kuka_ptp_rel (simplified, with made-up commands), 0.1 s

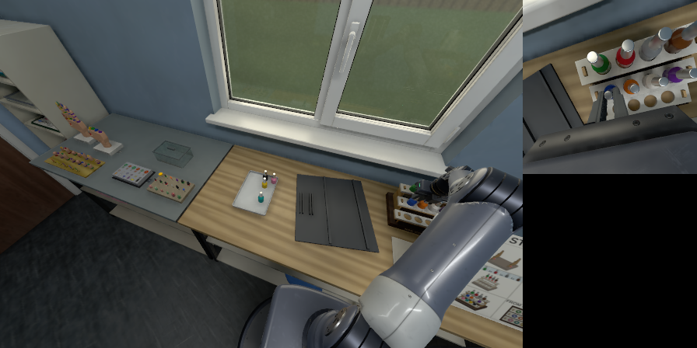R joints 30 66 49 14 48 -36, 668 -305 138, 35 0 -94, -3 -100 -1, 14. Torso joints 547. Base. Camera 16 178 810, 63 22 -75, 32 -95 0

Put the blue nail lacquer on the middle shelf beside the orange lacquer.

PTP_REL {A1 -0.05, A2 -0.06, A3 0.16, A4 0.00, A5 -0.11, A6 0.03}
GRIP(28.1)
